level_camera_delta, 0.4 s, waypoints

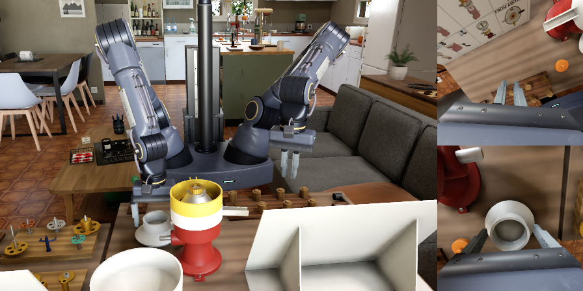R -173 566 873, 0 100 0, -100 0 -6, 100. L 190 411 870, 0 100 0, -92 0 39, 14. Base. Camera 614, 0 36 93, 100 0 0

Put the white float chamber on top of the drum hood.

R500500501500500500460 L500500500 B500500500
